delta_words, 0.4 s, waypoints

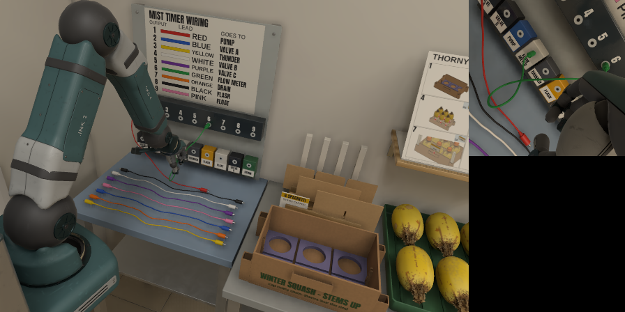R -123 640 943, 20 98 7, 17 -11 98, 9, tips 18 30 107, 18 65 108, 6 43 74. Camera 779, 4 52 85, 100 -9 0

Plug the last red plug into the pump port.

R right 41 down 29 near 23 tipnear 3 ccw 12 tipright 17 close 1t499501499i500500500m500500500
